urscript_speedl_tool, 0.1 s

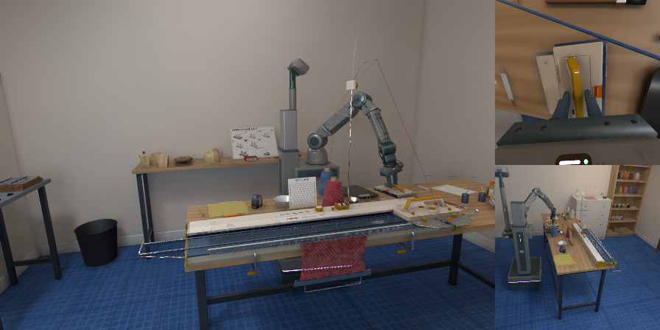R 819 481 1577, 23 97 7, -93 24 -27, 28. Base. Camera 528, -1 20 98, 100 4 0

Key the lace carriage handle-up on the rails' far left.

speedl(in_tool([0.000, 0.001, 0.008, 0.68, 0.03, -0.01]), a=5)
rq_move(255)
set_base([0.000, 0.000, 0.00])
